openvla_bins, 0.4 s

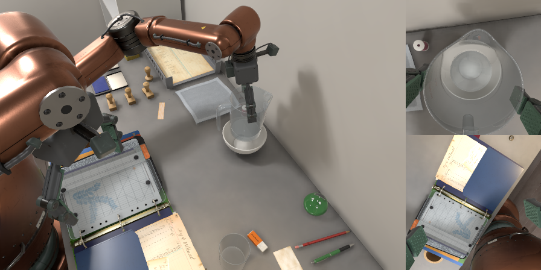R -188 83 538, 1 63 77, -33 73 -59, 138. L 140 -95 934, 19 61 77, 5 77 -63, 116. Camera 870, -1 -63 -77

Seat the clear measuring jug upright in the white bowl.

128 128 128 128 128 128 255 129 148 153 128 128 128 205
